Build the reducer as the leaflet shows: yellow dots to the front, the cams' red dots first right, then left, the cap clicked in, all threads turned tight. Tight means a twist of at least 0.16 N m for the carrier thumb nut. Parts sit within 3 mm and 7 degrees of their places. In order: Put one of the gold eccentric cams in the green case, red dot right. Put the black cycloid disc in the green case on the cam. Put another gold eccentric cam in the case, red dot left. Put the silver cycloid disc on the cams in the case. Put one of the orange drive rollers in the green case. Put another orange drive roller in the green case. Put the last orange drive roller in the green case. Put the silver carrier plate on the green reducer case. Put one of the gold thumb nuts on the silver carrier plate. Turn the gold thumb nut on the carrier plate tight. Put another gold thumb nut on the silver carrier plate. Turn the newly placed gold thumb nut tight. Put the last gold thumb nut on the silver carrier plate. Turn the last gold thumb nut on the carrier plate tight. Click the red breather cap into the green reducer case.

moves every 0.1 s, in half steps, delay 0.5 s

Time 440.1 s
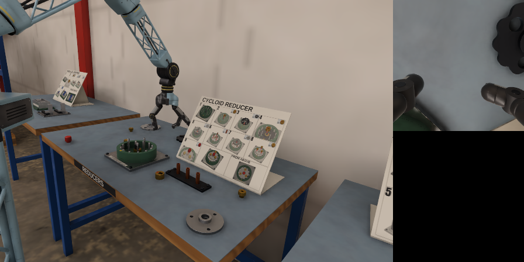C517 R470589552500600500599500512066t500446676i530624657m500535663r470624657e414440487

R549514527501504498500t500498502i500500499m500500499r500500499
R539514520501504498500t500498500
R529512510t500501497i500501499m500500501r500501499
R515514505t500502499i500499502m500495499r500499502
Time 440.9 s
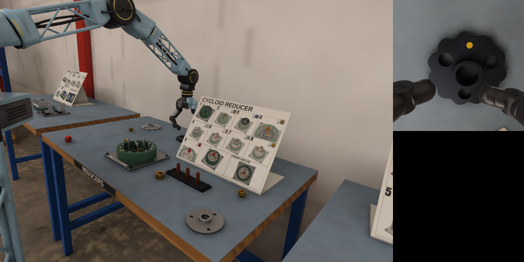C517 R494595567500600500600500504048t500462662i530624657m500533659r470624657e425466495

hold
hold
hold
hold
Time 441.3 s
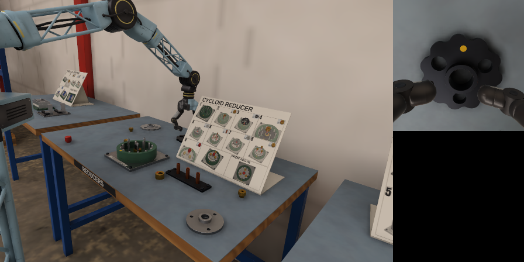C517 R495597568500600500600500504046t500463660i530625657m500532660r470625657e427469496

hold
R504520496499502502500
R508540493
R506544492
R501528498502502501500
R498512499
hold
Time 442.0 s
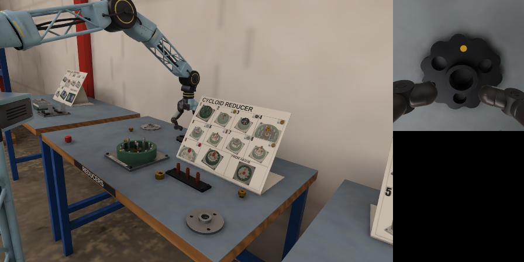C517 R495597568500600500600500504045t500464658i530625657m500533660r470625657e426469496

hold
Rm500498500
Rt500503500m500495500
hold
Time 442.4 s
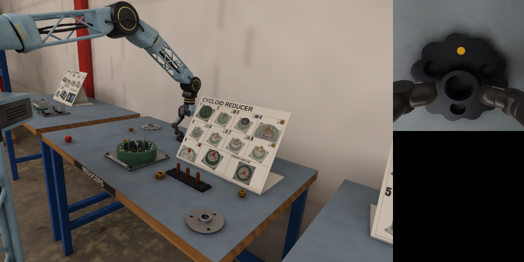C517 R496605567499600500600501502045t500464658i530625657m500533660r470625657e429474496

Rt500503500m500499500
Rt500505500m500501500
Rt500505500
Rt500505500
Rt500505497i500498502m500489496r500498502
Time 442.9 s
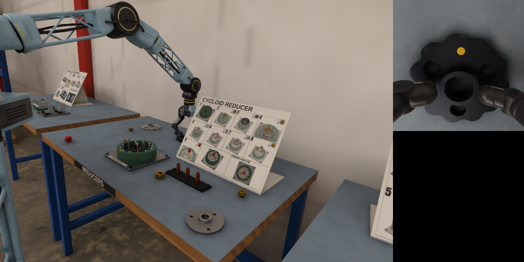C517 R496605567499600500600501502044t500465658i530625657m500532660r470625657e429475496

Rt500511494i500494505m500478490r500495505
Rt500517491i500491508m500470484r500491508
Ri500492507m500471485r500491507
Ri500492506m500470485r500492506
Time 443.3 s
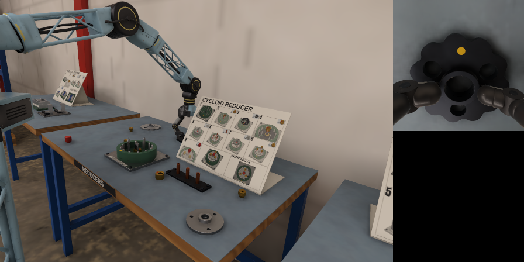C517 R496605567499600500600501502039t500469658i530625657m500532660r470625657e429474496

Ri500492506r500492506
Ri500493505r500492505
Rt500518491r500492505
hold
R500498500i500501499r500493504
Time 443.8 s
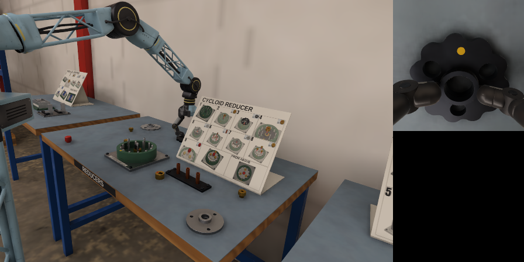C517 R496605567499600500600501502039t500469658i530618663m500531660r470617663e429474496

R500494500
R496474496501494498500r500494503
R489450486501486498500
R474430467501466498500t500519490r500497501e494414468
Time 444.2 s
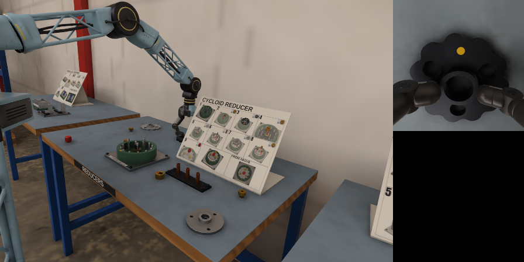C517 R496605567499600500600501502039t500468659i530607671m500531660r470606671e429474496

R458424445500446500500r500496501
R445432427500430500500
R437444416499420502500
R432458412499416502500
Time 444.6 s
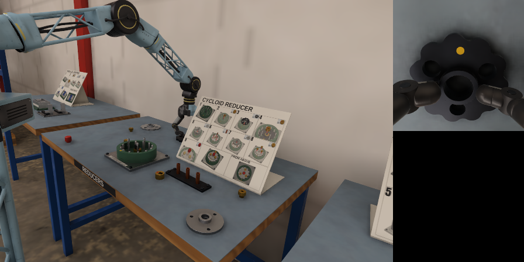C517 R495603566499600500600501505038t500468659i530603673m500530661r470600674e429473496

R433464410499414502500
R432468409499414502500
R432472409499412502500
R430478408497412501500e504442421
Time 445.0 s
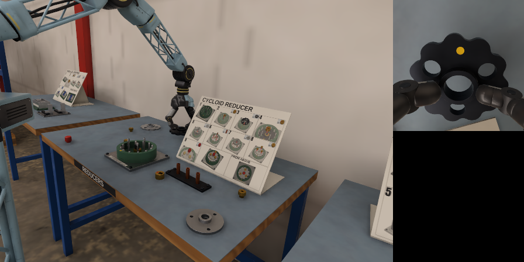C517 R486589553501600501588499547038t500468659i530603673m500530661r470595675e426451486

R430480408497412501500e503448423
R431482407499412502500e499454426
R430486408498412504500
R432490412499416502500
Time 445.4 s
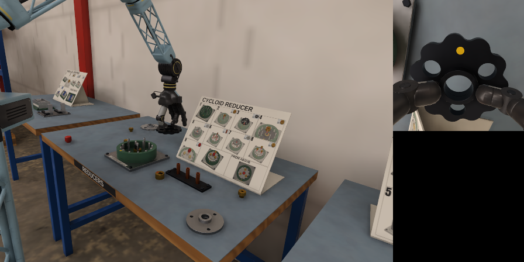C517 R471583534501600501542499591038t500468659i530603673m500530661r470595675e425432470

R440494420499422502500
R454500436497440501500
R470508458497462501500
R484506483499482502500
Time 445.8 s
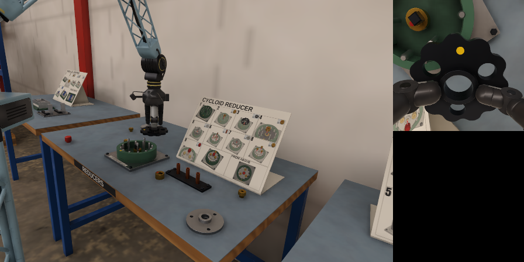C517 R456580514501600501475499597038t500468659i530603673m500530661r470595675e425420454

R496500496
hold
R500496500
R500498500
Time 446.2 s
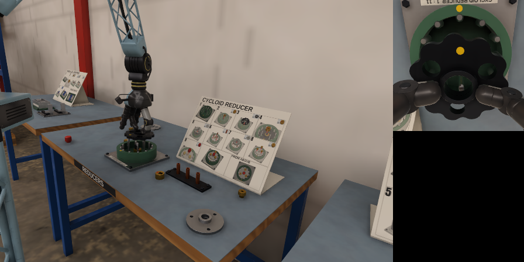C517 R445580498501600500430500571038t500468659i530603673m500530661r470595675e423413442

R498512499496502498500
R498530499495502497500
R497538501496502498500
R498534499
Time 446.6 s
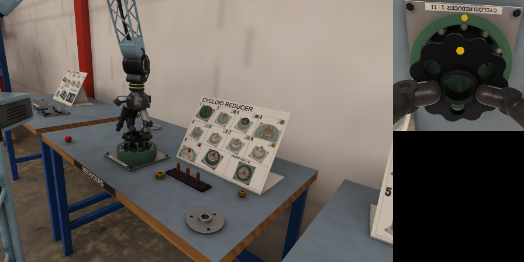C517 R444581497500600500427500568038t500468659i530603673m500530661r470595675e424413441

R498524499
R497516501
hold
R501496498
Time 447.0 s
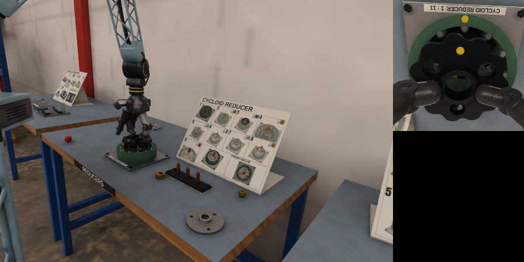C517 R444586497501600498428502569038t500468659i530603673m500530661r470595675e425415445

hold
R500496500
R500498500
R500508500
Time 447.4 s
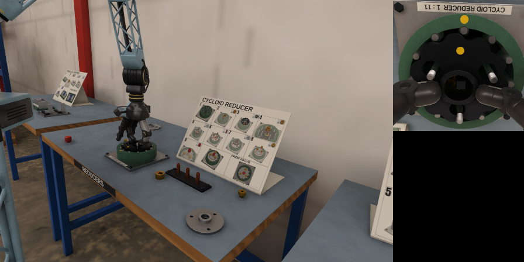C517 R443592497501600498428502569038t500468659i530603673m500530661r470595675e427419450

R500520500
R500524500
R500516500
R498506499
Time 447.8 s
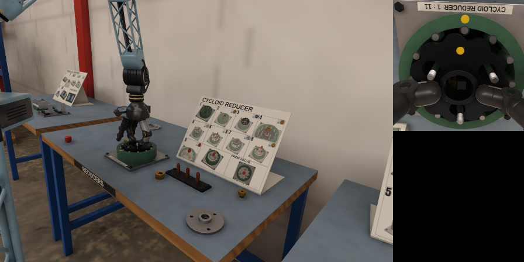C517 R444592497501600498428502569038t500468659i530603673m500530661r470595675e427419451

hold
hold
R498502499t500511495i500503498m500483493
R498504499t500501500i500501500m500498500
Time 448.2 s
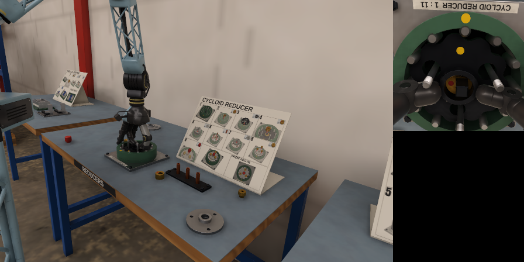C517 R444597497501600498428502569038t500468659i530603673m500530661r470595675e428422454

Rt500499500m500501500
R500502500501500503500
Rt500497501m500504501
R501498498t500496500m500503500
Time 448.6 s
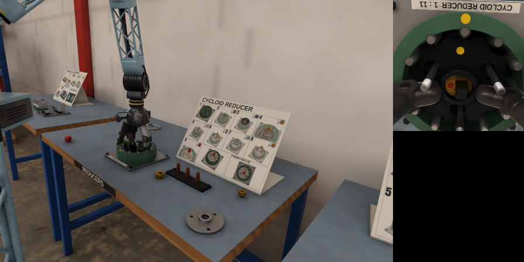C517 R444598497501600497428503569038t500468659i530603673m500530661r470595675e428423455

R501480498t500493500i500501500m500504500r500504498
R501458498t500493500m500503500
R498444499t500497500i500511493m500501500r500516492
R501440498500504500500t500500499i500513491m500500499r500519489
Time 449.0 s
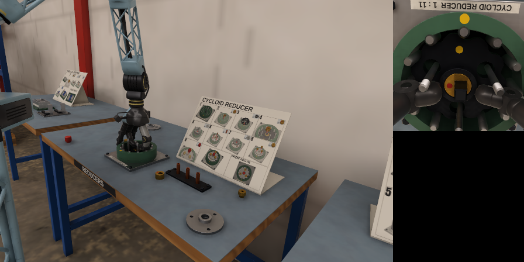C517 R443598497501600497428503569037t500469659i530603673m500530661r470595675e428423456

R506442492500520500500t500502499i500511492r500516490
R511446483500542500500i500513490r500514490e477466461
R519458471501572498500i500507494r500510492
R525472463501594498500i500508493r500507494
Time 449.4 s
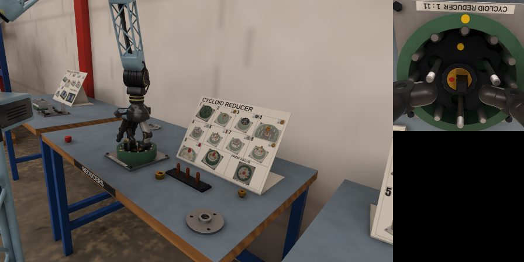C517 R444592497501600497428503569047t500463659i530604673m500533661r470598674e427420452

R527486460501604498500i500505496
R529496456501608498500r500505496
R529502456501608498500r500505496
R529506456501606498500
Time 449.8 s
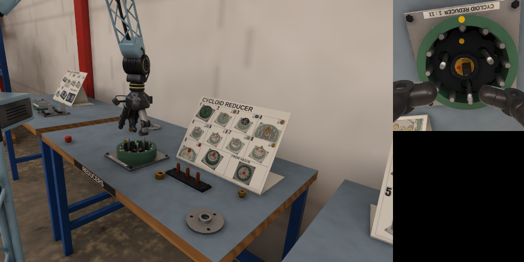C517 R445580495501600498445503584045t500464658i530618663m500533660r470620661e422412444

R529510456501606498500
R531512457501608498500
R528516458499608497500
R528518458499606497500
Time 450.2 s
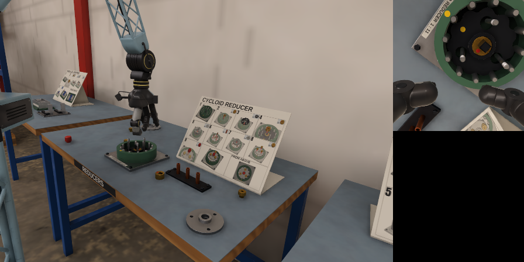C517 R451577485501600498521501598045t500465658i530625657m500533660r470621661e416408443

R528520458501606498500
R529522456501606498500e515518514
R529526456500606500500
R529528456500606500500
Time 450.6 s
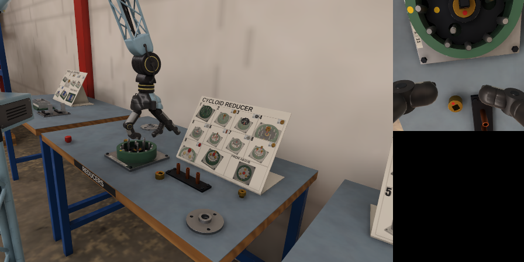C517 R458580476500600499586500551045t500465658i530625657m500533660r470624657e414408446

R529532456499606497500
R528534458499604497500
R523538463501594498500
R521540468501580498500
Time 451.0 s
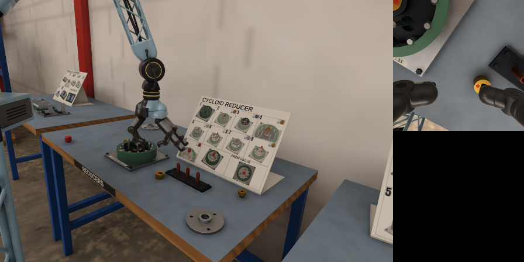C517 R464584467500600499596500473045t500465658i530625657m500533660r470625657e416411450

R516540477500556500500
R509536487500532500500
R503522495
R501506498499502497500
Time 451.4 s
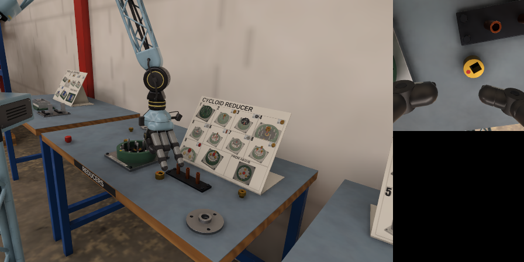C517 R470592458500600500548500412045t500465658i530625657m500533660r470625657e421417455

hold
R499500502500500500500
R500500500
hold
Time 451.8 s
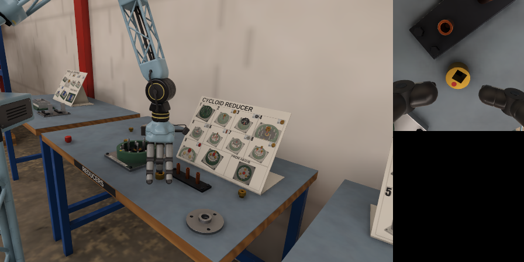C517 R473600454499600500512500401045t500465658i530625657m500533660r470625657e427424458

R498502499
R500522500500496500500
R500542500500494500500m500498500
R500542500t500503500m500495500
